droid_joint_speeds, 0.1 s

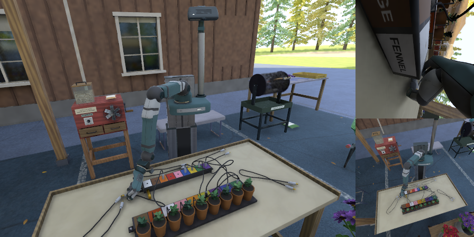R joints 35 79 86 -43 -59, 580 -394 3, 12 -72 -68, 99 14 2, 3, tips 18 33 106, 18 57 108, 7 45 63. Torso joints 792. Base. Camera 1317 -181 712, -93 10 -37, 13 99 -5

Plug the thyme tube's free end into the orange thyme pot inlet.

[-0.09, -0.11, 0.07, 0.04, 0.05, 1.00, 0.000, 0.000, 0.000, 0.000, 0.000, 0.000, 0.000, 0.000, 0.000, 0.000, 0.000, 0.000, 0.00]
